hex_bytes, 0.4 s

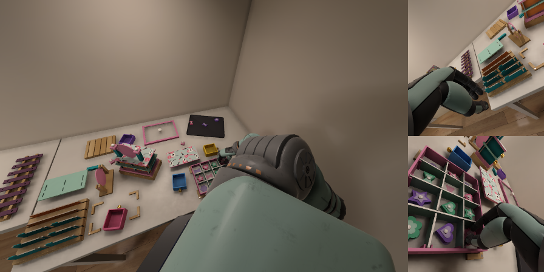R 132 613 374, 0 100 0, -98 0 22, 3, tips 12 31 105, 13 55 106, 6 37 53. L -467 442 -76, 0 100 0, 59 0 -80, 14, tips 13 -26 105, 17 -52 106, 3 -52 106. Base. Head -59 46. Camera 637, 4 75 67, 100 -5 0

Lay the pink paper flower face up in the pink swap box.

800800800800800800EAB7FE73C82A7EB8618248017F9851800800800800800800D34800800800800800800800800800800800800800800
